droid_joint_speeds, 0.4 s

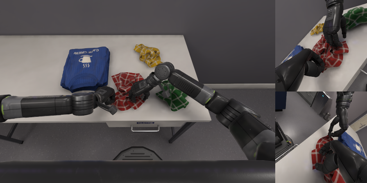R joints 43 24 -59 89 78 -70 -53, 392 -11 871, -1 2 -100, -18 98 2, 36, tips 15 22 124, 21 72 125, 4 72 125, -13 73 122, -28 75 109. L joints 59 53 -97 127 14 -60 76, 368 136 893, 7 -3 -100, -94 33 -7, 0, tips 15 -45 122, 21 -54 125, 4 -54 124, -12 -50 121, -28 -52 109. Torso joints 391. Base. Head 0 57. Camera 62 1 1469, 54 0 -84, 0 -100 0

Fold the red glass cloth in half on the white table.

[0.00, 0.00, 0.00, -0.01, 0.01, 0.00, -0.02, 0.63, 0.000, 0.000, 0.000, 0.000, 0.000, 0.000, 0.000, 0.000, 0.000, 0.000, 0.000, 0.000, 0.000, 0.000, 0.000, 0.00, 0.00, 0.00, 0.00, 0.00, 0.00, 0.00, 1.00, 0.000, 0.000, 0.000, 0.000, 0.000, 0.000, 0.000, 0.000, 0.000, 0.000, 0.000, 0.000, 0.000, 0.000, 0.000, 0.000, 0.000, 0.000, 0.000, 0.00, 0.00]
